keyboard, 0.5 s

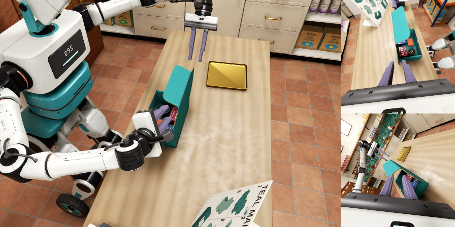R -19 653 604, 32 37 87, 25 86 -45, 30. L 97 665 927, -16 81 -57, -96 -1 26, 30. Base. Camera 889, 0 73 68, 100 1 0

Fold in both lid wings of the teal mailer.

R> d15 f7 s26 k34 q31 l32 L> d1 r1 s1
